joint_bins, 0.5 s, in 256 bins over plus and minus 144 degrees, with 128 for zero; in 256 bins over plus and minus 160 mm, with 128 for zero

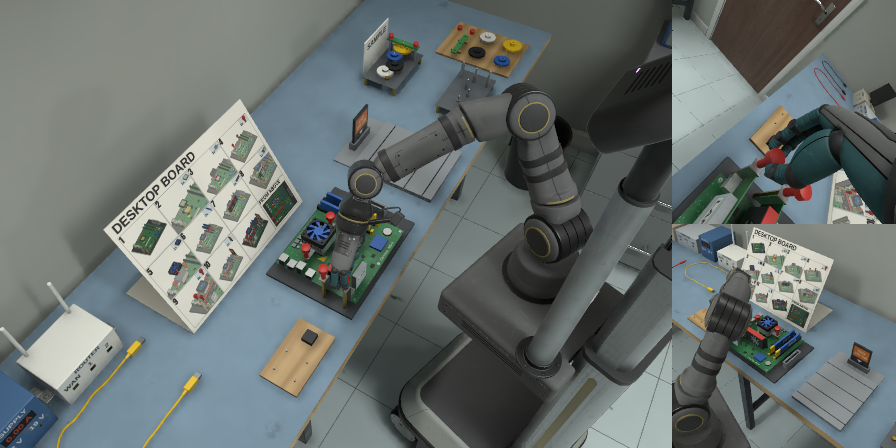R joints 12 29 67 105 7 45 -67, 293 357 125, 0 -1 -100, -35 94 -1, 14, tips 11 24 104, 21 50 106, 6 51 105. Torso joints 523. Base. Camera -177 807 1157, 45 -41 -79, -67 -74 0

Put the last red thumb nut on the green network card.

111 112 114 137 104 116 193 0 130 128 128 128 128 128 128 128 128 128 128 128 128
